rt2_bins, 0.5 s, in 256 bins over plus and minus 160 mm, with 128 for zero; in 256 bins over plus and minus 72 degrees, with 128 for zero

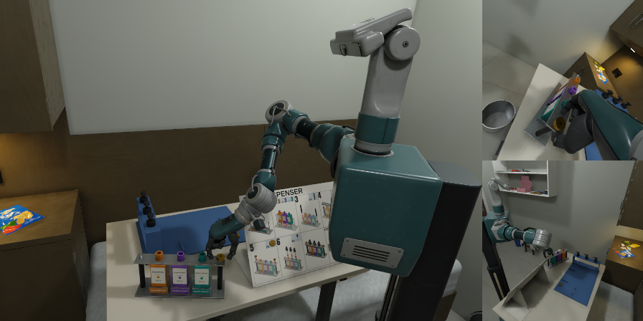R 401 -87 135, 5 2 -100, 91 40 6, 24, tips 15 20 124, 15 75 125, 6 44 74, -10 40 66, -21 39 60. Base. Camera 137 634 741, 27 -90 -36, -95 -30 5

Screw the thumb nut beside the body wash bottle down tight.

0 126 127 128 127 129 128 219 128 134 128 128 122 128 128 128 128 128 128 128 128 128 128 128 128 128
